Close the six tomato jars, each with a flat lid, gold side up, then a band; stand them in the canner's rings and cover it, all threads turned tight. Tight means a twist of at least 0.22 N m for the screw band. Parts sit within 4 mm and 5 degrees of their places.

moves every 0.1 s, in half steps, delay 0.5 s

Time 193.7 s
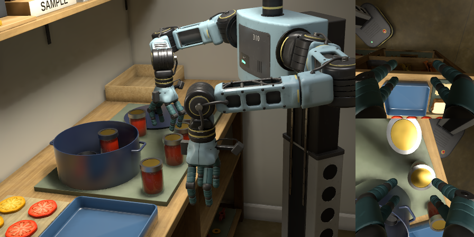C522 R480657624499600501575501434061t519461631i519539631m481538631r481462631e478605701 L502646493500600500473500404063t519540631i519460631m481460631r481540631e578585492

hold
hold
R500500503
hold
hold
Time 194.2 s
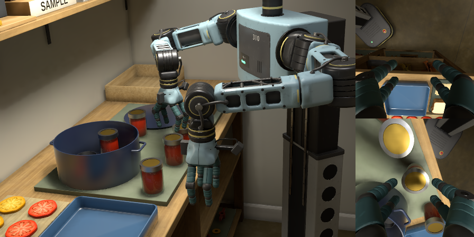C522 R481658624500600500575500434061t519461631i519539631m481538631r481462631e478606701 L502646493500600500473500404063t519540631i519460631m481460631r481540631e578585492

hold
R504530502t500497500i500503500m500504500r500496500
R506558501498500501500
R504572502
R504562502i500502500
R502538503
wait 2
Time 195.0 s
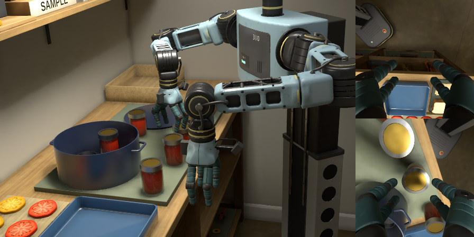C522 R481661624500600501575500434064t519459631i519540631m481540631r481460631e479607701 L502646493500600500473500404063t519540631i519460631m481460631r481540631e578585492

hold
R501500502
hold
Rt500511500i500488500m500488500r500512500
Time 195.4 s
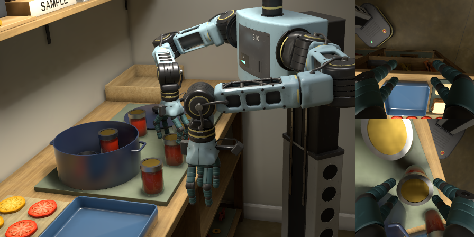C522 R481669624500600500575500434067t519458631i519542631m481542631r481458631e480610701 L502646493500600500473500404063t519540631i519460631m481460631r481540631e578585492

hold
Rt500512500i500488500m500488500r500512500
Rt500503499i500493499m500493499r500507499
Rt500514497i500477495m500476495r500523495
Rt500524493i500462488m500462488r500537488
Rt500527492i500459485m500458485r500541485
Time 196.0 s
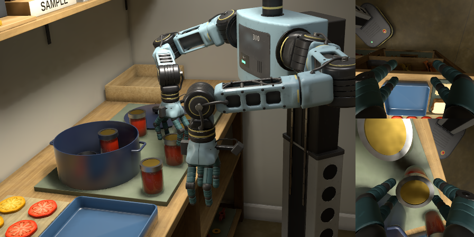C522 R481670624499600500575500434056t519464632i519537631m481537631r481463631e480610701 L502646493500600500473500404063t519540631i519460631m481460631r481540631e578585492

hold
Rt499525493
Rr500539486
R501482502
R498452501500498500500e490476497
R489414496500492500500
R478378492500486500500
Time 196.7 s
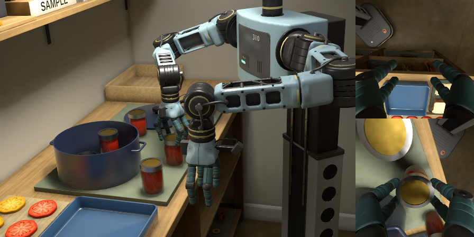C522 R481670624500600500575500434052t519466631i519535631m481536631r481466631e480610701 L502646493500600500473500404063t519540631i519460631m481460631r481540631e578585492

R465358485500476500500
R451352480500468500500
R431366471500456500500
R409390462500444500500
R389422453500430500500
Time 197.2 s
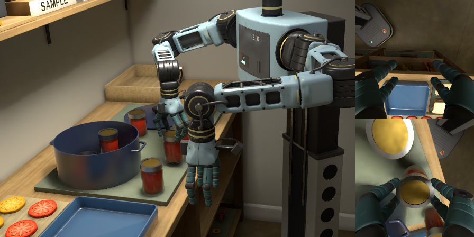C522 R480662624500600500577500436052t519466631i519535631m481536631r481466631e478606700 L502646493500600500473500404063t519540631i519460631m481460631r481540631e578586492

R372454445500420500500
R364482442498414501500
R360502443500414503500
R372512448498420504500
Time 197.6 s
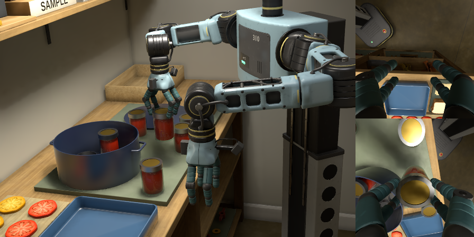C522 R471639620500600500588500452052t519466631i519535631m481536631r481466631e474597695 L502646493500600500473500404063t519540631i519460631m481460631r481540631e578586492

R392514458498432504500
R425512473498452504500
R459508487
hold
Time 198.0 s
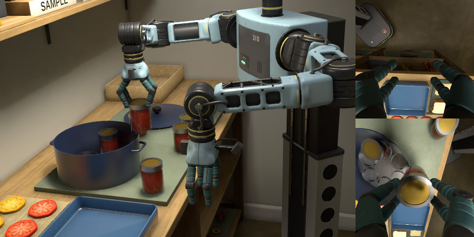C522 R450632611502600500600498494052t519466631i519535631m481536631r481466631e471594681 L502646493500600500473500404063t519540631i519460631m481460631r481540631e578586492

hold
hold
hold
R500528503498496501500
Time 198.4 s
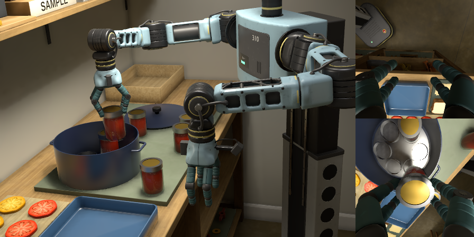C522 R433635604502600500595498530052t519466631i519535631m481536631r481466631e470592670 L501646493500600500473500404063t519540631i519460631m481460631r481540631e579586492

R498560501498492501500
R500596503
R500614503
R502616503
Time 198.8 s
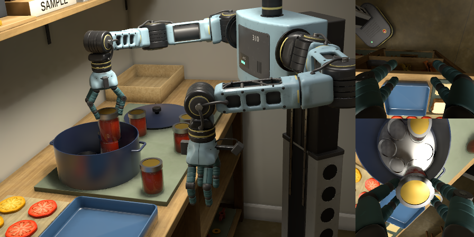C522 R432635604500600499595500532052t519466631i519535631m481536631r481466631e470592670 L502646493500600500473500404063t519540631i519460631m481460631r481540631e579586492

R502606503
R505582503
R504558505
R502538503
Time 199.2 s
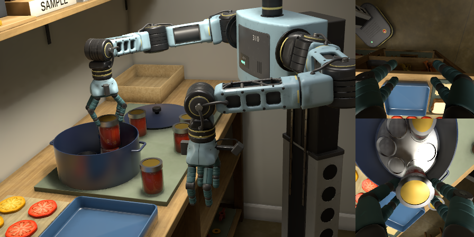C522 R431646603500600499594500535052t519466631i519535631m481536631r481466631e470598670 L502646493500600500473500404063t519540631i519460631m481460631r481540631e578586492

R502530503
hold
hold
hold
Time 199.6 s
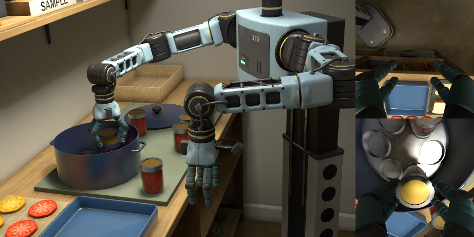C522 R431663604500600499593500536052t519466631i519535631m481536631r481466631e472604670 L502646493500600500473500404063t519540631i519460631m481460631r481540631e579586492

hold
R502502503t500513498i500478496m500478496r500521496
Rt500501500i500501500m500501500r500501500
Rt500498500i500502500m500502500r500498500
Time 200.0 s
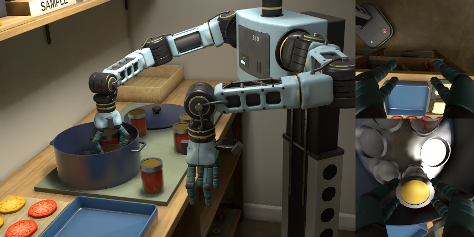C522 R431668604500600499593500536052t519466631i519535631m481536631r481466631e472606670 L502646493500600500473500404063t519540631i519460631m481460631r481540631e579586492

Rt500497500i500503500m500503500r500497500
Ri500502500m500502500
hold
R501484502
R501456502m500499500
R504420499t500499500
R510390497
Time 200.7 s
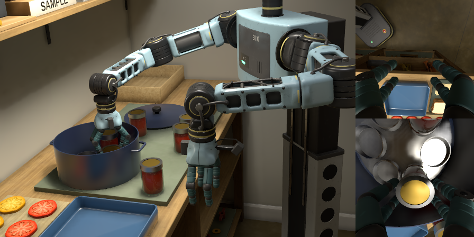C522 R431668604500600499593500536058t519463631i519538631m481539631r481462631e472606669 L502646493500600500473500404063t519540631i519460631m481460631r481540631e578586492

R530394484
R560426460t499499500
R588472440
R605508427502498499500
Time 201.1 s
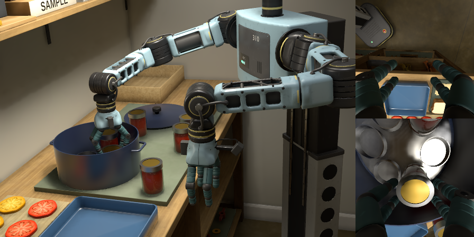C522 R431663603500600499594501535060t519463631i519539631m481539631r481462631e471604670 L502646493500600500473500404063t519540631i519460631m481460631r481540631e578586492

R613528421
R613536421503500500500
R605536430
R586528442
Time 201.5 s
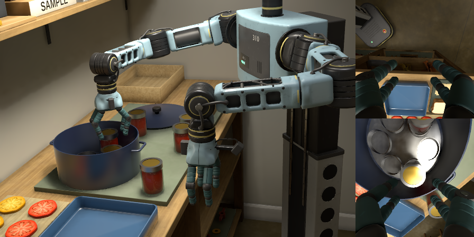C522 R439650598499600499594501535061t519462631i519539631m481539631r481462631e471599669 L502646493500600500473500404063t519540631i519460631m481460631r481540631e578586492

R563520460
R535510480
hold
hold
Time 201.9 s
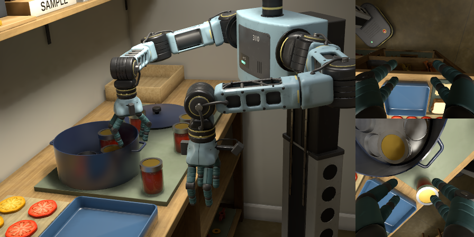C522 R457655585499600500593501536061t519462631i519539631m481539631r481462631e472602660 L502646493500600500473500404063t519540631i519460631m481460631r481540631e578586492

hold
hold
R501530502t500496500i500503500m500503500r500496500
R502560499499500498500
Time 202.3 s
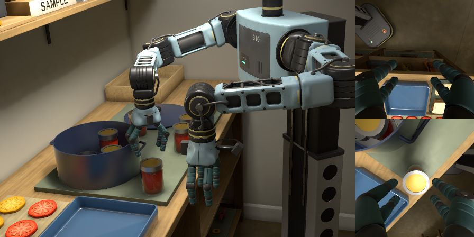C522 R464657579499600501593501536061t519462631i519539631m481539631r481462631e473604656 L502646493500600500473500404063t519540631i519460631m481460631r481540631e578585492

R502572499
R501562502m500502500
R502538503
hold
R502506503
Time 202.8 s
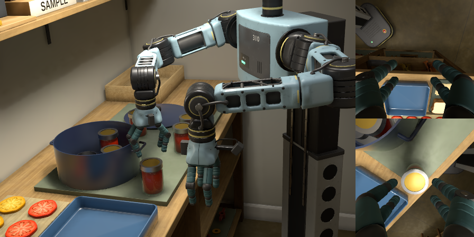C522 R464660579499600500593500536064t519460631i519540631m481539631r481461631e474606655 L502646493500600500473500404063t519540631i519460631m481460631r481540631e578586492

hold
hold
hold
Rt500512500i500488500m500488500r500512500
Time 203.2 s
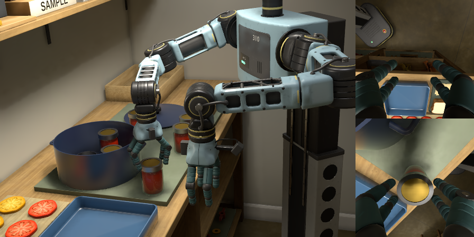C522 R465669579500600500593500536067t519458631i519542631m481542631r481458631e475609655 L502646493500600500473500404063t519540631i519460631m481460631r481540631e578586492

hold
Rt500512500i500488500m500488500r500512500
Rt500504500i500493499m500493499r500506499
Rt500514497i500476495m500477495r500523495
Rt500524493i500461487m500462487r500537487
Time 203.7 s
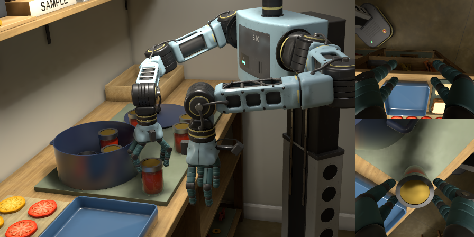C522 R465670579500600500593500536065t519459631i519540631m481540631r481460631e475609655 L502646493500600500473500404063t519540631i519460631m481460631r481540631e578586492

Rt500527492i500458485m500459485r500541485
hold
Rr500539486
hold
R501480504
R499452506500498500500
R494414512498494501500
R490378523500486500500
R481360538500478500500
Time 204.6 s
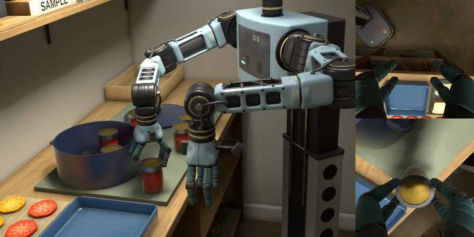C522 R465670579500600500593500536053t519466630i519536631m481535631r481466631e475609655 L502646493500600500473500404063t519540631i519460631m481460631r481540631e578586492

R474352551500470500500
R464366567500460500500
R452388587500448500500
R441420606500436500500
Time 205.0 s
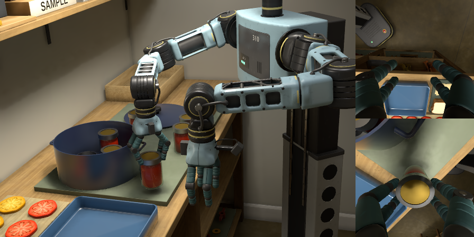C522 R463656581500600500592500540053t519466630i519536631m481535631r481466631e473605657 L502646493500600500473501404063t519540631i519460631m481460631r481540631e578586492

R429454623502426499500
R425482634502420499500
R424500636500418500500
R430510624500424500500
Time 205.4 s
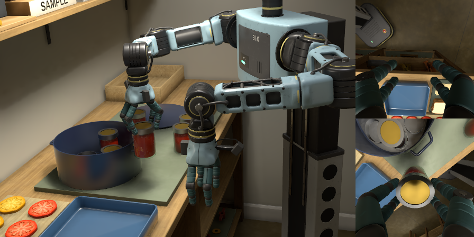C522 R458638589500600499583501556053t519466630i519536631m481535631r481466631e470595665 L502646493500600501473501404063t519540631i519460631m481460631r481540631e578586492

R444512603501436502500
R460510572501454502500
R480504542
hold
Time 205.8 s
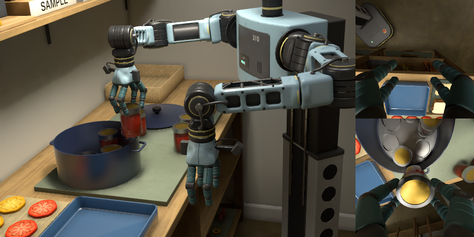C522 R446633609501600499551500586053t519466630i519536631m481535631r481466631e471593681 L502646493500600500473501404063t519540631i519460631m481460631r481540631e578586492

hold
hold
hold
R503528500
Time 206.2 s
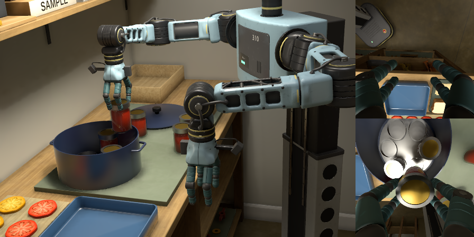C522 R438635623501600499524500597053t519466630i519536631m481535631r481466631e473593691 L502646493500600500473500404063t519540631i519460631m481460631r481540631e578586492

R503560500501500502500
R506598501
R504614502
R504618502
R502608503500500500500
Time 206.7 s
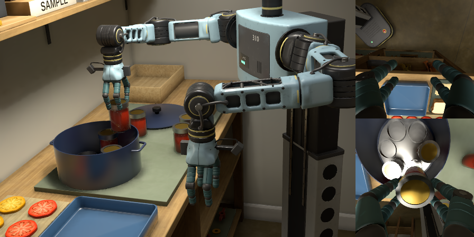C522 R438635624500600500523500597053t519466630i519536631m481535631r481466631e473594691 L502646493500600500473500404063t519540631i519460631m481460631r481540631e578586492

R504582502
R504558502
R504538502
R501528502
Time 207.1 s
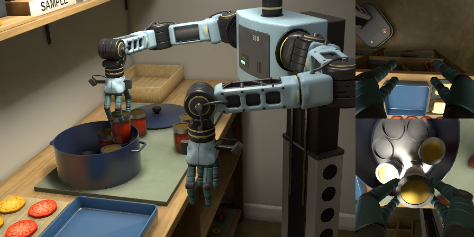C522 R438651624500600501523499597053t519466630i519536631m481535631r481466631e474600692 L502646493500600500473500404063t519540631i519460631m481460631r481540631e578586492

R502518503
hold
hold
hold
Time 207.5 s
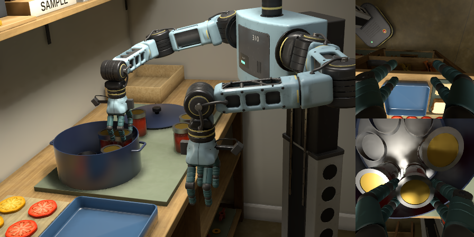C522 R438665624500600501523499597053t519466630i519536631m481535631r481466631e474605691 L502646493500600500473500404063t519540631i519460631m481460631r481540631e578586492

R501502502t500513497i501478495m501478495r501521495 Lt500502500i500498500m500498500r500502500
Rt500499500i500499500m500500501r500499500
Rt500498500i500502500m500502500r500498500 Lr500502500
Rt500497500i500503500m500503500r500497500
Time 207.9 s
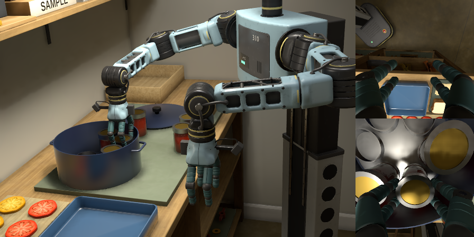C522 R438668624500600501523499597053t519466630i519536631m481535631r481466631e475606691 L502646493500600500473500404063t519540631i519460631m481460631r481540631e578586492

Ri500502500 Li500499500r500501500
hold
R502482503 L488500514
R504454502 L466504537
R502416503t500499500i500499500r500499500 L435510567
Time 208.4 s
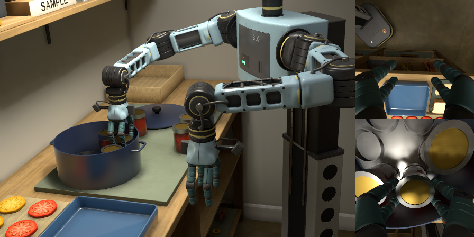C522 R438668624500600501523499597059t519463630i519538631m481538631r481463631e475606691 L502646493500600500473500404067t519542631i519459631m481458631r481541631e578586492

R501386507 L410514592
R498376527 L393518610
R498386555t499500501 L385520619e366492537
R498418591t499500501 L385520622
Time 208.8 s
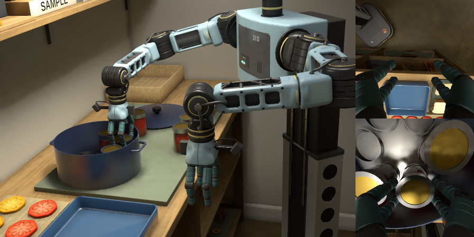C522 R438666624500600501523499597060t519462630i519539631m481539631r481462631e475605691 L500647495500600500473500404067t519542631i519458631m481458631r481542631e576585492

R499458624 L383520623
R498490645 L383520623
R495508655 L382520622500500503500
R495514655 L382520622e374518608
